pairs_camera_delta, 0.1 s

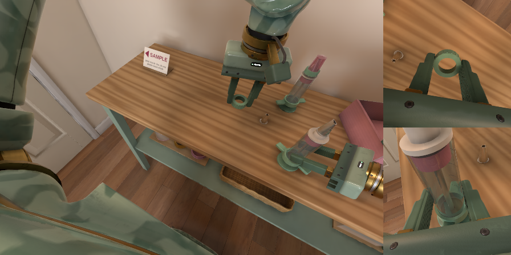R 280 63 413, -67 -30 68, 69 -58 43, 41. L 114 -67 376, -2 57 82, -98 -19 10, 35. Base. Head 29 54. Camera 435, 0 -58 -81

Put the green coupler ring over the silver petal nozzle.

R: position x=+0 y=+0 z=+0 grip=-10 | L: position x=+53 y=+8 z=-31 rotation rx=+0.5 ry=-8.2 rz=-13.2 grip=-10 | base forward=+0 left=+0 turn_left=+0.0 | head pan=-0.1 tilt=+0.0
